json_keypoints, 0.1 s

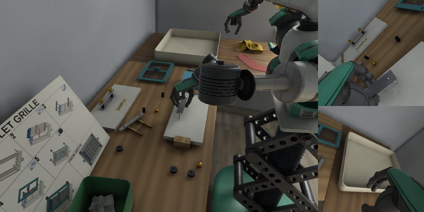R 266 -541 223, 0 0 -100, 88 -47 0, 34, tips 15 22 124, 24 72 125, 7 71 125, -10 40 66, -22 39 60. L 445 38 71, -1 13 -99, -100 2 2, 22, tips 15 -28 124, 24 -65 126, 7 -65 125, -10 -43 56, -22 -41 51. Camera 334 862 638, 21 -79 -57, -97 -25 0
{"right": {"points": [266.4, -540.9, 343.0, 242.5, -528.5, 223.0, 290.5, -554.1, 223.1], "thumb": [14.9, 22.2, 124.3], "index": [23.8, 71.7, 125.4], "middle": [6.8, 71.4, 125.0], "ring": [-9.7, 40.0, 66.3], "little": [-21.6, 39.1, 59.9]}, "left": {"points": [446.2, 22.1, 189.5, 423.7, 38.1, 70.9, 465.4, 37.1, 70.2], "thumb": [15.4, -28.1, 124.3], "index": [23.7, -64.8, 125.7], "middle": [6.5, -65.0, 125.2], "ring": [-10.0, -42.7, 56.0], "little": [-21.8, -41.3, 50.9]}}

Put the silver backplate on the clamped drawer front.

{"right": {"points": [266.2, -540.9, 343.0, 242.4, -528.5, 223.0, 290.4, -554.0, 223.1], "thumb": [15.1, 22.7, 124.5], "index": [23.9, 71.9, 125.4], "middle": [7.0, 71.3, 125.2], "ring": [-9.7, 40.1, 66.4], "little": [-21.5, 39.1, 60.0]}, "left": {"points": [447.0, 20.8, 189.2, 431.9, 36.6, 70.4, 458.8, 35.9, 70.0], "thumb": [16.2, -37.3, 121.7], "index": [23.1, -60.1, 124.6], "middle": [6.2, -61.5, 123.5], "ring": [-10.1, -43.0, 55.9], "little": [-20.9, -40.4, 51.3]}}
